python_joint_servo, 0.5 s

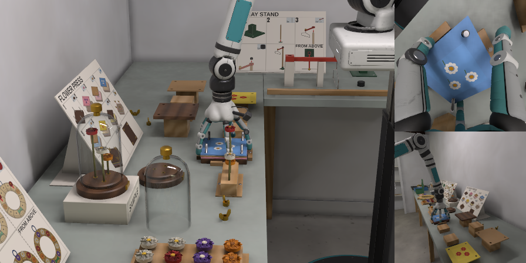R joints -17 53 110 0 17 17, 504 137 34, 0 0 -100, 100 0 0, 151, tips 0 -84 147, 98 -32 141, 49 67 148, -49 67 148, -95 -31 143. Torso joints 864. Base. Camera 409 1856 730, 9 -93 -35, -100 -9 -1
arm.servo_j([-0.298, 0.927, 1.918, 0.004, 0.290, 0.297])
arm.gripper.move(0.151)
arm.move_thumb(0.000, -0.084, 0.147)
arm.move_index(0.098, -0.032, 0.141)
arm.move_middle(0.049, 0.067, 0.148)
arm.move_ring(-0.049, 0.067, 0.148)
arm.move_little(-0.095, -0.031, 0.143)
torso.move(0.864)
base.move(0.000, 0.000, 0.000)

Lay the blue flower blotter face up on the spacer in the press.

arm.servo_j([-0.298, 0.890, 1.939, 0.003, 0.305, 0.298])
arm.gripper.move(0.154)
arm.move_thumb(0.000, -0.085, 0.147)
arm.move_index(0.098, -0.032, 0.142)
arm.move_middle(0.051, 0.068, 0.148)
arm.move_ring(-0.050, 0.068, 0.148)
arm.move_little(-0.096, -0.031, 0.142)
